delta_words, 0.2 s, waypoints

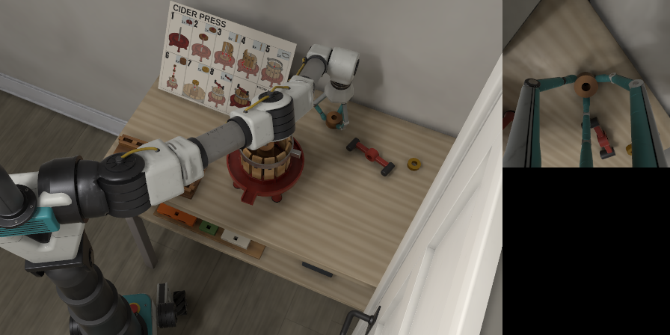R 254 1571 1090, 2 100 7, 99 -2 -12, 43, tips 0 -28 199, 24 14 199, -24 14 199. Base. Camera 1595, 0 87 50, 100 1 0

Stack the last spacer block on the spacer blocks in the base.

R left 1 down 1 away 1 tipaway 0 close 18t500520494i476485491m524485491 B500500500
